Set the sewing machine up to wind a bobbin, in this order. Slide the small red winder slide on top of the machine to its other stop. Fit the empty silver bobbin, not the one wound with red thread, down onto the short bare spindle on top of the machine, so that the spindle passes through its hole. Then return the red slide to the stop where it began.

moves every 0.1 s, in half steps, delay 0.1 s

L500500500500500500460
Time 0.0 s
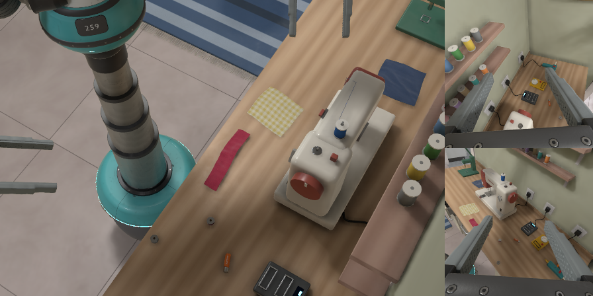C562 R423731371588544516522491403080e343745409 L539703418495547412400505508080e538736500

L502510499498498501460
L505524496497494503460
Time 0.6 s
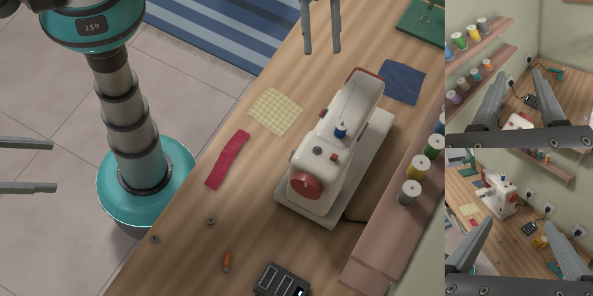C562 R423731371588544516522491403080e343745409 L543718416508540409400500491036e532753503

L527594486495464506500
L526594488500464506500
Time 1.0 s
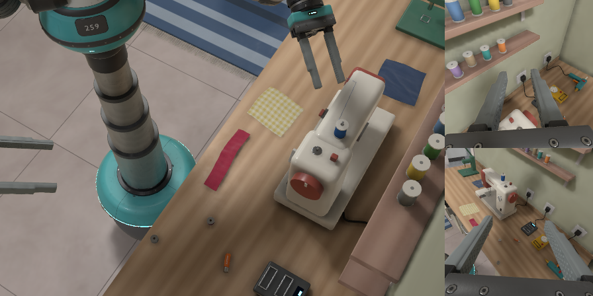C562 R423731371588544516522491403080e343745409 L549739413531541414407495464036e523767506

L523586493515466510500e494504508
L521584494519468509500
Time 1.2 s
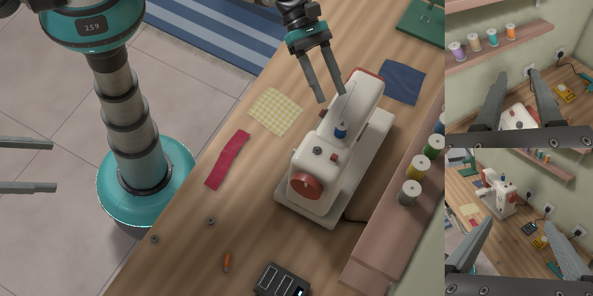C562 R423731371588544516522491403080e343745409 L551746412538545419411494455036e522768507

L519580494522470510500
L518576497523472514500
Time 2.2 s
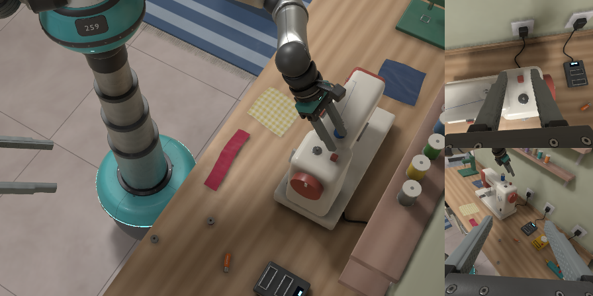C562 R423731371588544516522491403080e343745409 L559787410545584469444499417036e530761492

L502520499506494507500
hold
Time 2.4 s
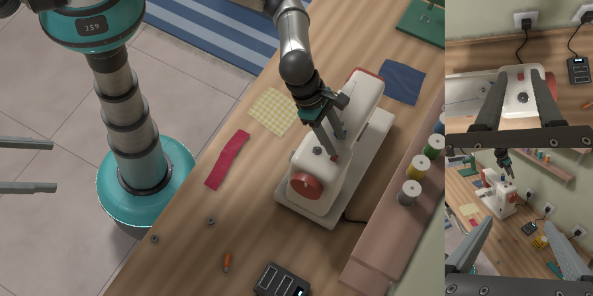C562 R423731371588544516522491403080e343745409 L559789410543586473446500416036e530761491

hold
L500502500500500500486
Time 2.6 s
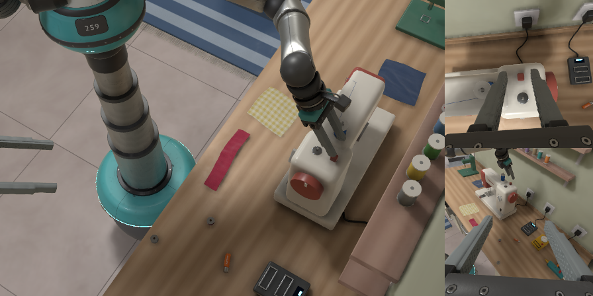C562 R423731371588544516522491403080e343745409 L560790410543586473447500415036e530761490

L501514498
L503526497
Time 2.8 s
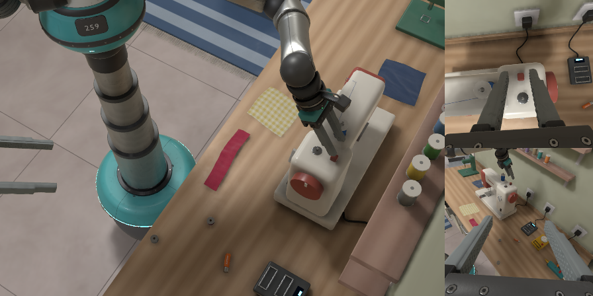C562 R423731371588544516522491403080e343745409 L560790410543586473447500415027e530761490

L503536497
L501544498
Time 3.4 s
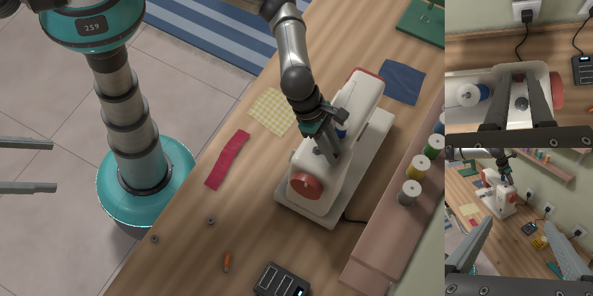C562 R423731371588544516522491403080e343745409 L560801409543586473447500415022e528764491

hold
L500500500500500500478
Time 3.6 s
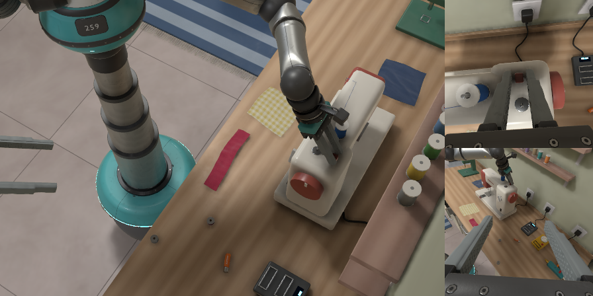C562 R423731371588544516522491403080e343745409 L560801409543586473447500415022e527765491

hold
hold
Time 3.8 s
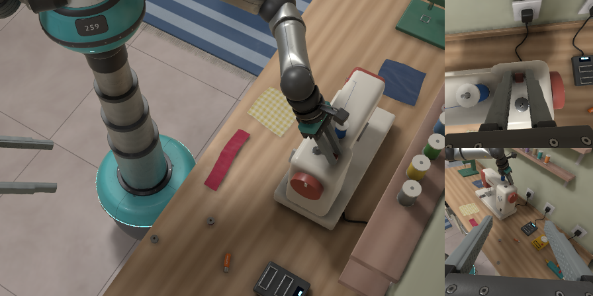C562 R423731371588544516522491403080e343745409 L560801409543586473447500415015e527765491

hold
hold
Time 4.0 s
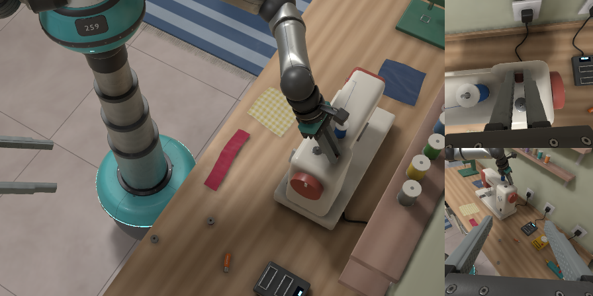C562 R423731371588544516522491403080e343745409 L560801409543586473447500415013e527765491

hold
L504500505
L507500510
L511500516
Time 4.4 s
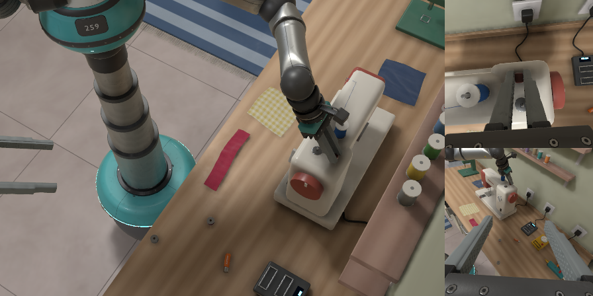C562 R423731371588544516522491403080e343745409 L561801409543586473447500415013e527765491

L512500519
L511500516
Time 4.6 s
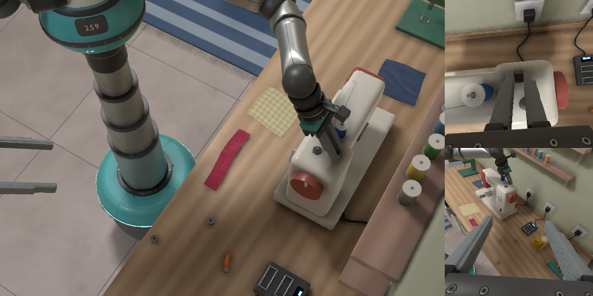C562 R423731371588544516522491403080e343745409 L562801411543586473447500415013e528764493

L508500512
hold
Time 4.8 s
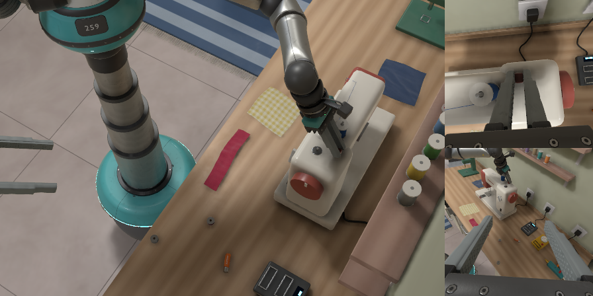C562 R423731371588544516522491403080e343745409 L563801413543586473446500416013e528764495

hold
hold
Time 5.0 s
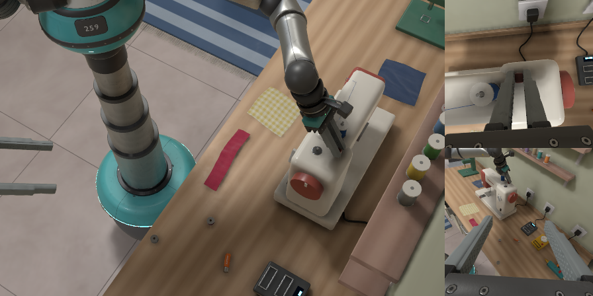C562 R423731371588544516522491403080e343745409 L563801413543586473446500416013e528764495

L507500510
hold
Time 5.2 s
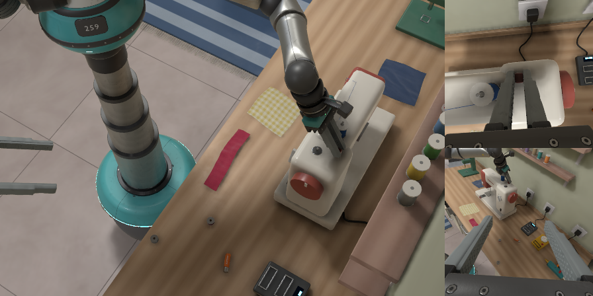C562 R423731371588544516522491403080e343745409 L563801413543586473446500416013e528764495

L508500512
hold
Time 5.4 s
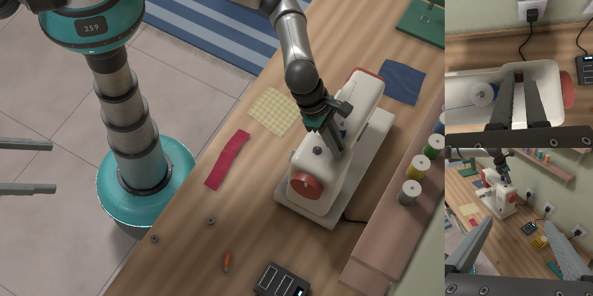C562 R423731371588544516522491403080e343745409 L563801413543586472446500416013e528764496

hold
L504500507
L503500503502498499510
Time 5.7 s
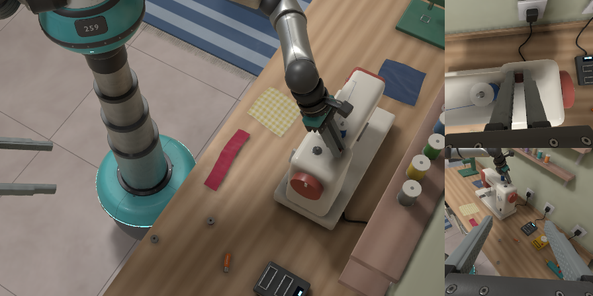C562 R423731371588544516522491403080e343745409 L563801413543586472446499416013e528764496

L503500503502498499509
hold
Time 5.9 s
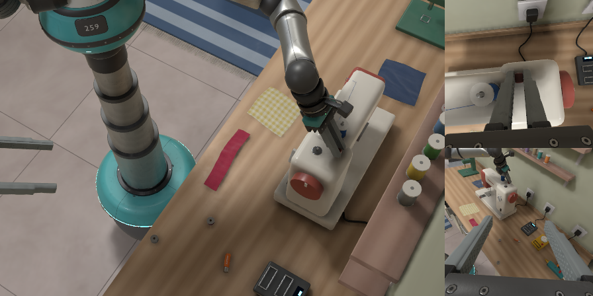C562 R423731371588544516522491403080e343745409 L563801413543586473447500415018e528764495

hold
hold
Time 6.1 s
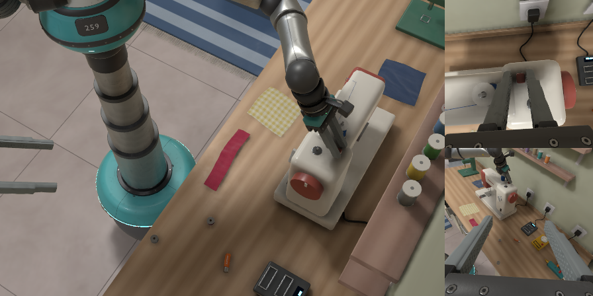C562 R423731371588544516522491403080e343745409 L563801413543586473447500415022e528764495

hold
L498486499
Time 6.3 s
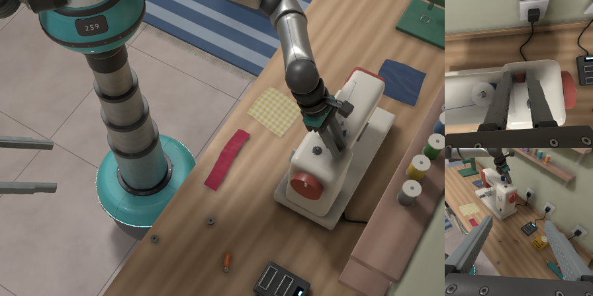C562 R423731371588544516522491403080e343745409 L563801413543586473447500415022e528764495

L492470500
L469462501500502500500
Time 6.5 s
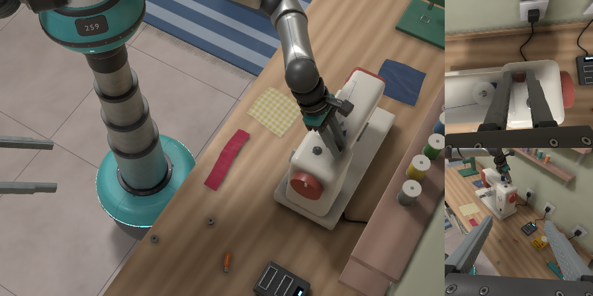C562 R423731371588544516522491403080e343745409 L563799413543586473447500415022e528763495

L440464503500504500500
L415480502500512500500
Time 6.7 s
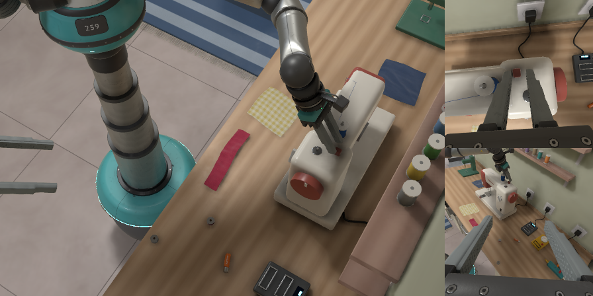C562 R423731371588544516522491403080e343745409 L556794414543586472446500416022e529762495

L399498502500522500518
L393514498501530502500
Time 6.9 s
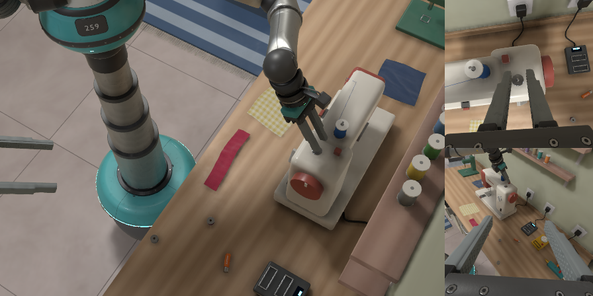C562 R423731371588544516522491403080e343745409 L545793414541586469439500421027e528763496

L397524490501536502500
L406532484500538500500
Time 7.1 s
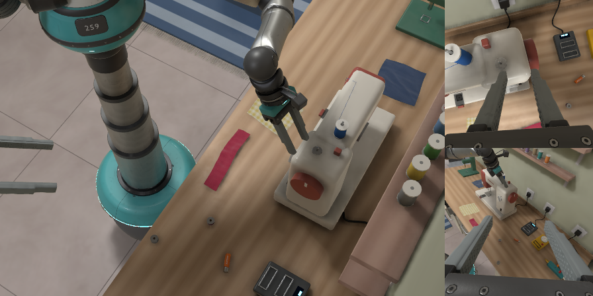C562 R423731371588544516522491403080e343745409 L533796413536586464429500430040e527765497

L413536481500538500500
L421538479501538502500
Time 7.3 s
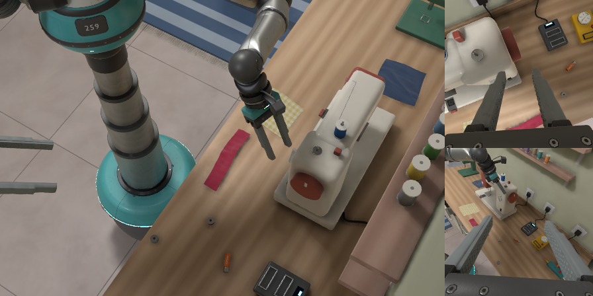C562 R423731371588544516522491403080e343745409 L524800411531586460419501441040e525766497

L427540477499538502500
L431540478499536502500
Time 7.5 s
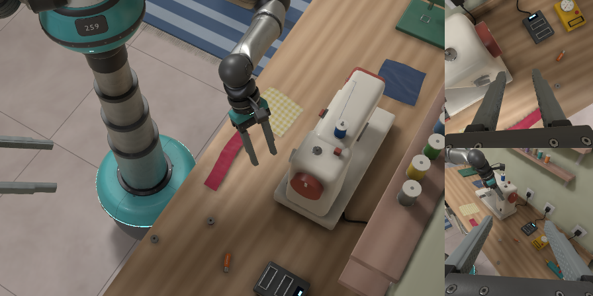C562 R423731371588544516522491403080e343745409 L515805408524586455412500453040e524768497

L434540480500536500500
L436540479500538500500
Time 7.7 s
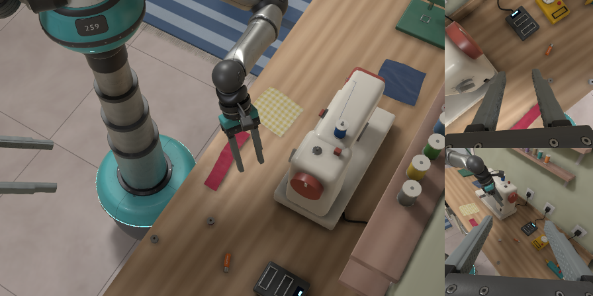C562 R423731371588544516522491403080e343745409 L510808407519586453407500462040e524769496

L438542478501538502500
L438542478501538502500
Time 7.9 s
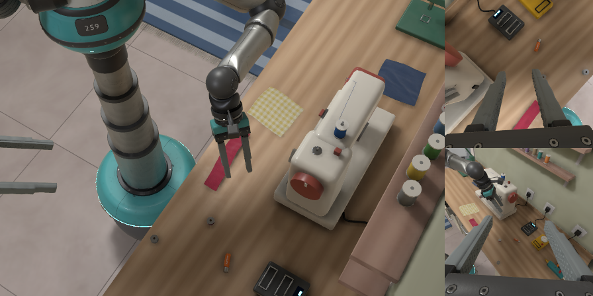C562 R423731371588544516522491403080e343745409 L503813404513586451403501476040e522771495

L436542481498538501500
L436540481498538501500
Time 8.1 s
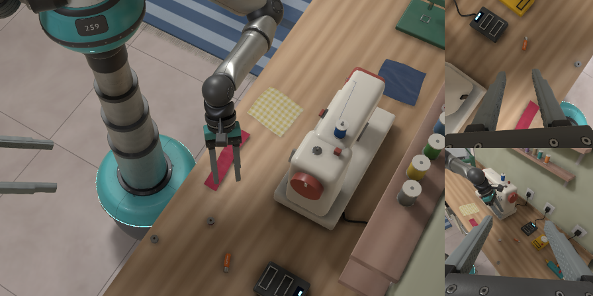C562 R423731371588544516522491403080e343745409 L496817402505587450400500491040e521773493

L436542479500538500500
L436544479500536500500
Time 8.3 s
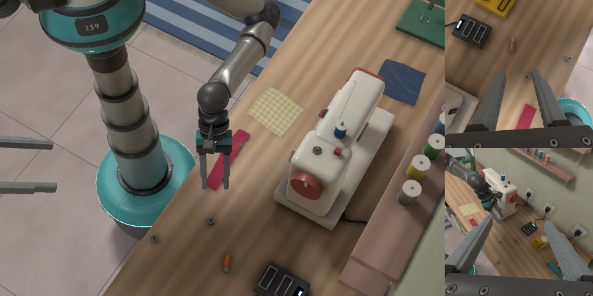C562 R423731371588544516522491403080e343745409 L487823399496587450400501509040e518776490

L434544480501536502500
L429546479501538502500
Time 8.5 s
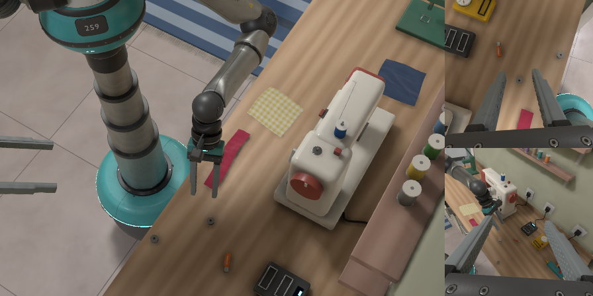C562 R423731371588544516522491403080e343745409 L480828397489587451403500523040e516778486

L425548478498538501500
L421552477498536501500
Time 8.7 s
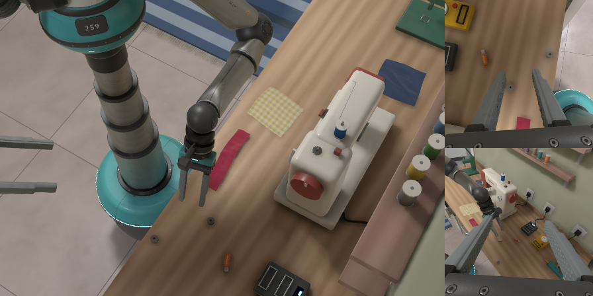C562 R423731371588544516522491403080e343745409 L471834394482587453407500537040e513781482

L418556476500536500500
L416560474500532500500
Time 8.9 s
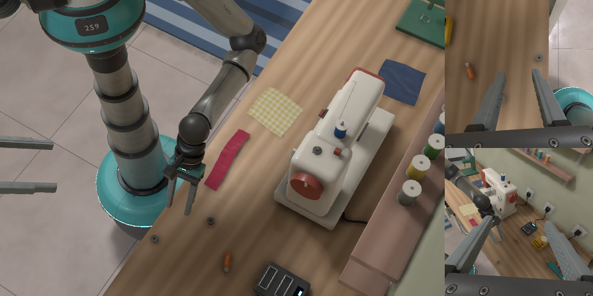C562 R423731371588544516522491403080e343745409 L465839392477587455411500546040e511782480

L418562474500526500500
L434566480500516500500
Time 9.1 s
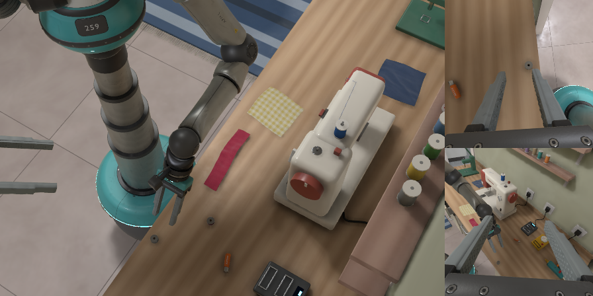C562 R423731371588544516522491403080e343745409 L455846389472587459417500556040e505785474

L454566486
L477554494
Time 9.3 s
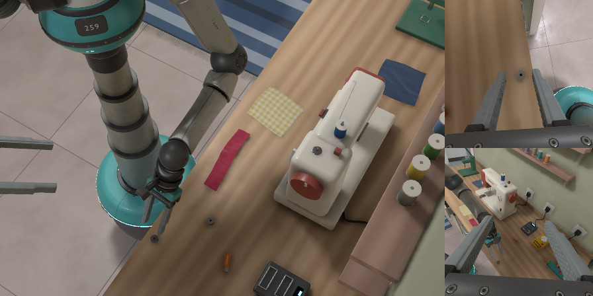C562 R423731371588544516522491403080e343745409 L448853387470587460420500560040e499787470

L493536498
L500518500
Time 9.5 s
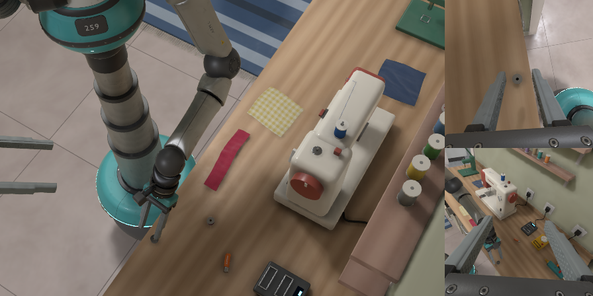C562 R423731371588544516522491403080e343745409 L447859386470587460420500560040e494789468

hold
hold
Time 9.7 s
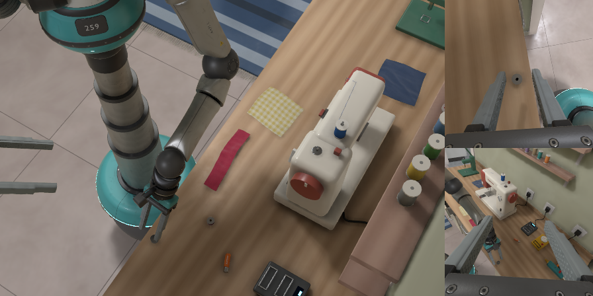C562 R423731371588544516522491403080e343745409 L447860386470587460420500560040e494789468

L500500500
L502502499500500500493
L503512497
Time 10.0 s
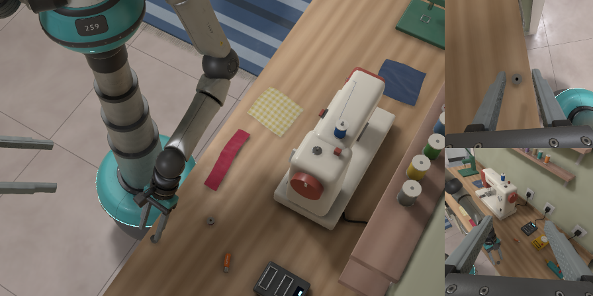C562 R423731371588544516522491403080e343745409 L447860386470587460420500560035e494789468

L505526494
L503538495
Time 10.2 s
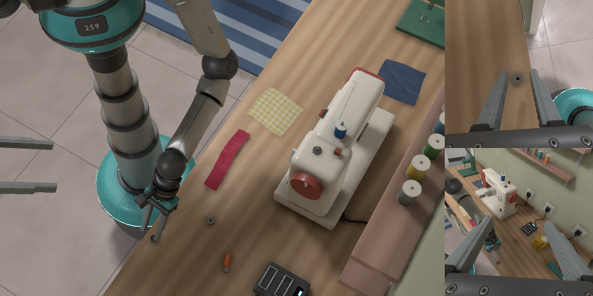C562 R423731371588544516522491403080e343745409 L447862386470587460420500560033e494789468

L501544496
L501538498
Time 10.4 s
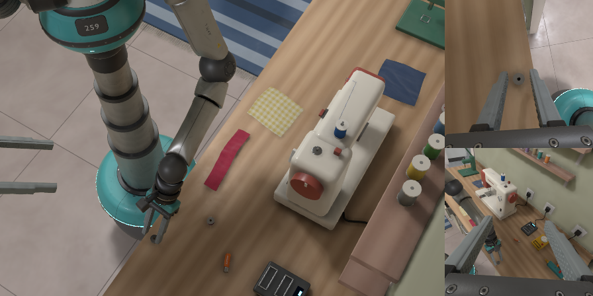C562 R423731371588544516522491403080e343745409 L447867385470587460420500560033e492789466

L500526500
hold
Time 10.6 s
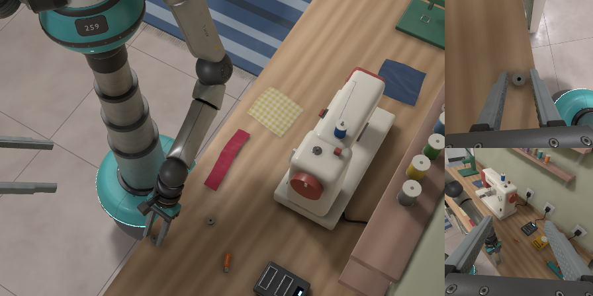C562 R423731371588544516522491403080e343745409 L447871385470587460420500560033e490790465

L500502500
hold
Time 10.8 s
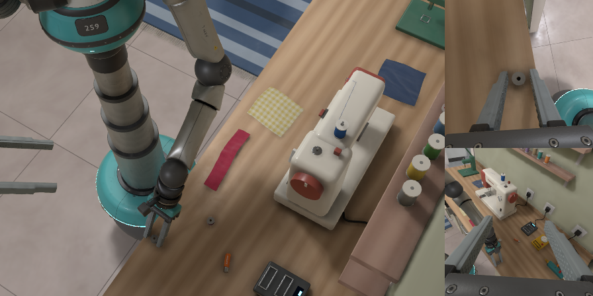C562 R423731371588544516522491403080e343745409 L447871385470587460420500560033e489790465

L500500500500500500467
L500500500
hold
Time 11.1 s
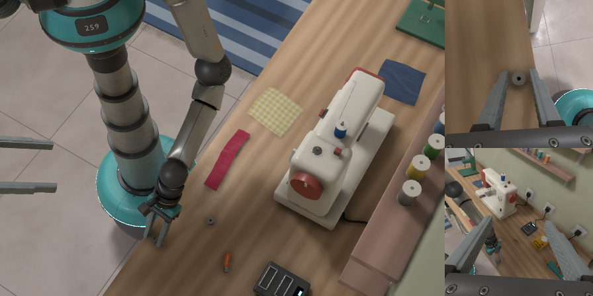C562 R423731371588544516522491403080e343745409 L447871385470587460420500560028e489790465

hold
hold
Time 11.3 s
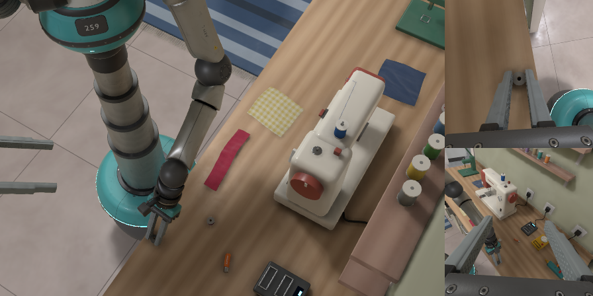C562 R423731371588544516522491403080e343745409 L447871385470587460420500560019e489790465

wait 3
L502486499
L504470501
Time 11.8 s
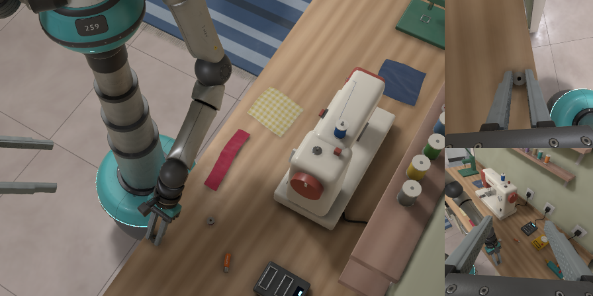C562 R423731371588544516522491403080e343745409 L447871385470587460420500560019e490790465

L514450506
L526434511
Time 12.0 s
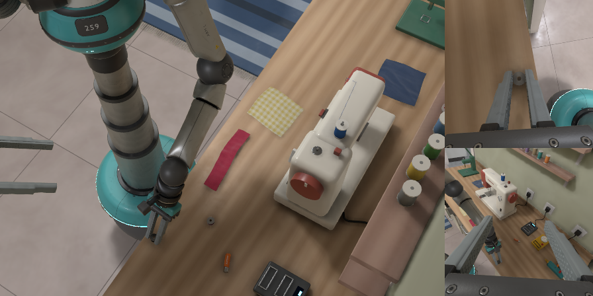C562 R423731371588544516522491403080e343745409 L448867385470587460420500560019e493789467

L545428520
L564428527
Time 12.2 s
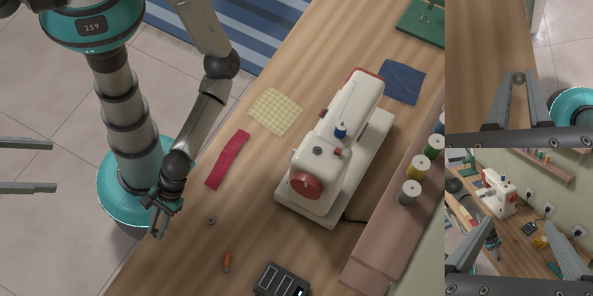C562 R423731371588544516522491403080e343745409 L452859387470587460420501560019e500787470

L573432529
L573434531501498502500
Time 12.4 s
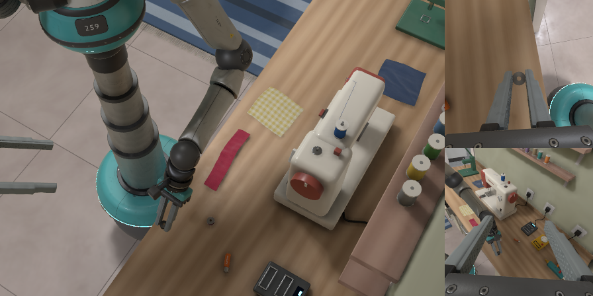C562 R423731371588544516522491403080e343745409 L458853389470587460420501560019e504785473

L573436529501490502500
L572440527500480500500
